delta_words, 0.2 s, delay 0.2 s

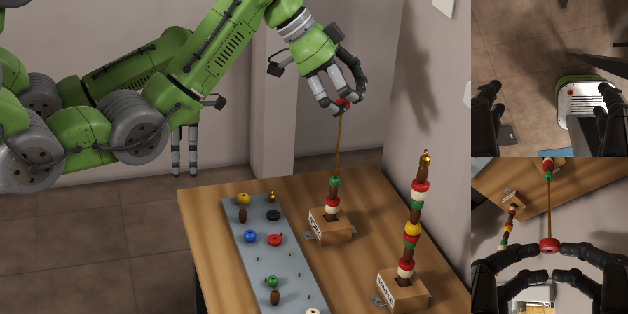R 202 559 1034, 63 76 -18, 27 0 96, 20, tips 18 -17 131, 18 19 131, -18 10 127, -18 -10 127. L -108 839 1318, 0 100 0, 3 0 -100, 126, tips 18 74 147, 18 -74 147, -18 -74 147, -18 74 147. Base. Camera 843, 0 54 84, 100 0 0

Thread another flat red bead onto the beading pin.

R left 1 down 29 close 15t500506497i500490496m500500500r500500500 Li500500500m500500500 B500500500
